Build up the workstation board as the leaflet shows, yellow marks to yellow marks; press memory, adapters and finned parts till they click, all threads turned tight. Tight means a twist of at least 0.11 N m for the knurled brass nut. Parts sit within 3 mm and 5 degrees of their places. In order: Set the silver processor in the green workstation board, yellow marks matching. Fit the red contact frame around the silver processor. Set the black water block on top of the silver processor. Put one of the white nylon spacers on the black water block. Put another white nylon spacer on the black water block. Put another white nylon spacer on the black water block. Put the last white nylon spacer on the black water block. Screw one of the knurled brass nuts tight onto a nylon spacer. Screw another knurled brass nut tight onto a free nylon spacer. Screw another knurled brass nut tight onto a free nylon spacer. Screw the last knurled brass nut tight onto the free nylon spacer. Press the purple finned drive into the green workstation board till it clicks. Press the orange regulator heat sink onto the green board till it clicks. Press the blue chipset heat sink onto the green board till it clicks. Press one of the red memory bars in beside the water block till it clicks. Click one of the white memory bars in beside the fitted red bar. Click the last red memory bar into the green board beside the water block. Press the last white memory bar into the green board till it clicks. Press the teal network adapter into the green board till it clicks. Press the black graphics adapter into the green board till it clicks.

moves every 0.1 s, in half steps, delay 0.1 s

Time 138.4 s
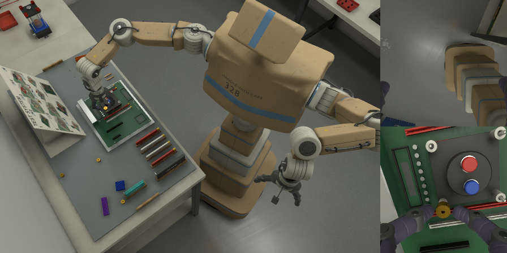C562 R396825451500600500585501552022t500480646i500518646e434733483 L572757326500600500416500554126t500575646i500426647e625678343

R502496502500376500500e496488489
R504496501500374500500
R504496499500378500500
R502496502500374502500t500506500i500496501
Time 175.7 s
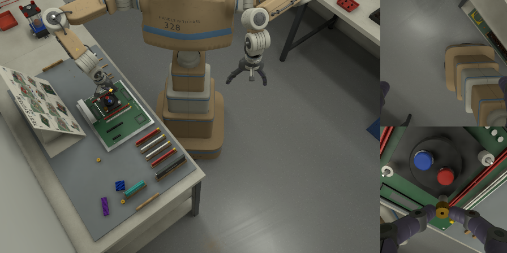C562 R399826477507597523405500530014t500483646i500513646e364730495 L557757438500600500400500505126t500575646i500426647e594678479

Rt500499500i500501500
Rt500497500i500503500
Rt500496500i500504500
Rt500497500
Ri500503500
Ri500502501
R502498502498498502500i500502501
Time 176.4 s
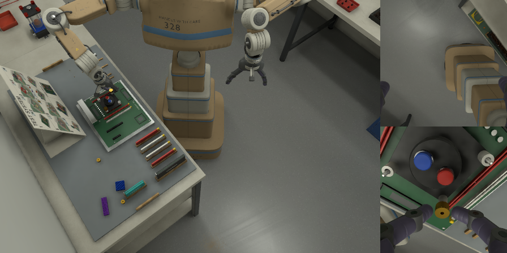C562 R399826477507597523405500530022t500479646i500517646e364730495 L557757438500600500400500505126t500575646i500426647e594678479

R503498504489482504500i500502501
R503498506476464504500
R505496507468454504500
R505496507466450502500i500501500
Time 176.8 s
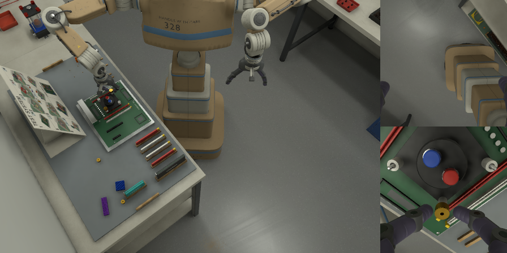C562 R399826477502599513401500513024t500479646i500519647e363730497 L557757438500600500400500505126t500575646i500426647e594678479

R503496506478452500500
R501498504492452500500
R500498502500452500500
R502498500500452500500t500505500i500495500
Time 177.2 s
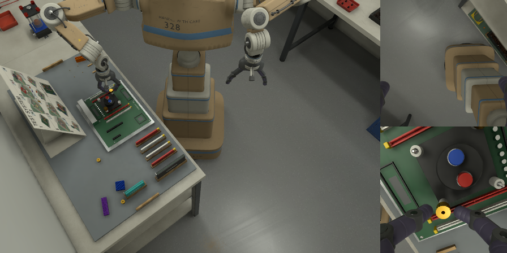C562 R399826477500600500403500478025t500479646i500520647e361730502 L557757438500600500400500505126t500575646i500426647e594678479

R502496502500452500500t500506500
R503496504500454500500i500495500
R501496504500470500500
R500498502500488500500t500506497i500491496
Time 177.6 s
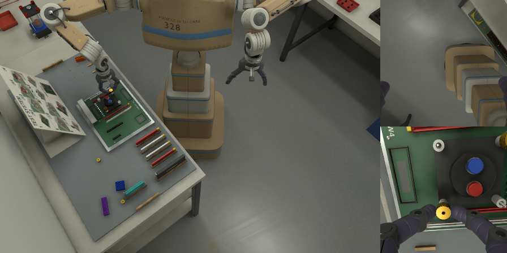C562 R399826477500600500415500447016t500484647i500516647e361731502 L557757438500600500400500505126t500575646i500426647e594678479

Rt500515493i500479490
Rt500523488i500469482
hold
Rt500522489i500470483
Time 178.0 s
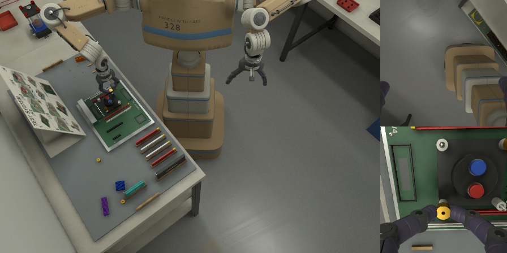C562 R399826477500600500416500445011t500486645i500513645e361731503 L557757438500600500400500505126t500575646i500426647e594678479

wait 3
R500494502
hold
hold
R500494502500548502500e502492491
R500494502500598502500
R502496502500618500500
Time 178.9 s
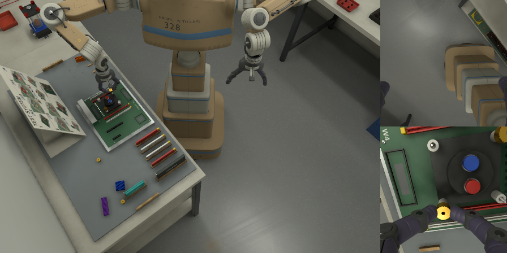C562 R399825477499600500406499466011t500486645i500513645e361730502 L557757438500600500400500505126t500575646i500426647e594678479

R502498502498620500500
R500498502498622500500
R500498502500620500500e500498498
R500496502500620500500
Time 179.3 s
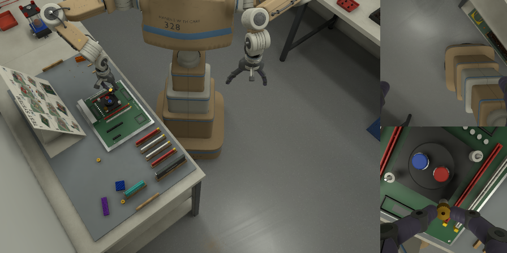C562 R399826477500600500413500550011t500486645i500513645e360731503 L557757438500600500400500505126t500575646i500426647e594678479

R500496502500622502500
R500498502500622502500
R502498502500620500500e501498496
R500496502498622500500
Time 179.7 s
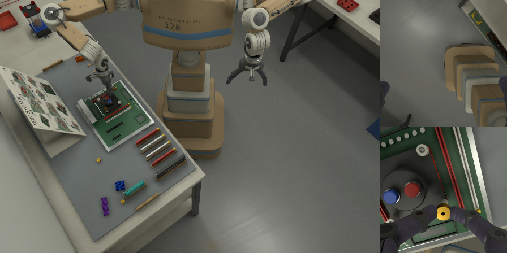C562 R399826477500600500482499598011t500486645i500513645e361731503 L557757438500600500400500505126t500575646i500426647e594678479

R500496502498624500500
R500498502500622500500
R502498502500624500500
R502498502500624500500e503496493
